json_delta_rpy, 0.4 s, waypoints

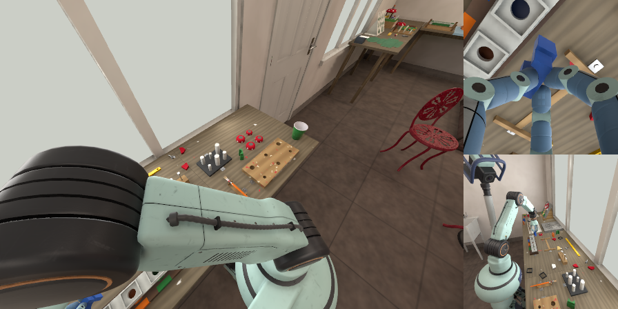R 287 479 147, 1 1 -100, 98 21 1, 5, tips 0 -10 146, 9 6 146, -9 6 146. Base. Camera 24 155 725, 44 -45 -78, -72 -70 0

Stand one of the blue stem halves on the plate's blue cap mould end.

{"arm": {"position": {"x": -30.5, "y": 13.4, "z": -27.1}, "rotation": {"roll": 0.1, "pitch": 0.2, "yaw": -12.8}, "grip": 0.00, "thumb": {"thumb_x": 0.0, "thumb_y": 11.1, "thumb_z": -6.1}, "index": {"index_x": -5.0, "index_y": -8.1, "index_z": -4.3}, "middle": {"middle_x": 4.5, "middle_y": -7.4, "middle_z": -3.9}}}
